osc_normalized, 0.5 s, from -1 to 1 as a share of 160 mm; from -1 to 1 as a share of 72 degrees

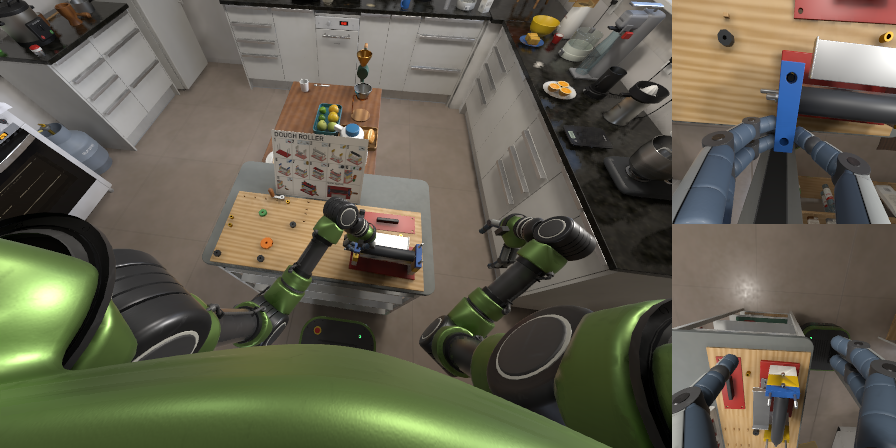R 427 -438 1164, 0 0 -100, -99 -14 0, 101, tips 0 -60 145, 12 59 146, -12 59 146. L 406 -28 1084, 2 3 -100, -3 -100 -3, 15, tips 0 17 145, 12 -15 147, -12 -15 146. Base. Head 8 62. Camera 97 7 1825, 47 6 -88, 13 -99 0

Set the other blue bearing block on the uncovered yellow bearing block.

[0.000, 0.002, 0.001, 0.000, 0.000, 0.000, -0.62, 0.000, 0.000, 0.000, 0.000, 0.000, 0.000, 0.000, 0.000, 0.000, 0.001, 0.001, -0.071, 0.000, 0.000, 0.000, 1.00, 0.000, 0.000, 0.000, 0.000, 0.000, 0.000, 0.000, 0.000, 0.000, 0.000, 0.000, 0.000, 0.000, 0.000]
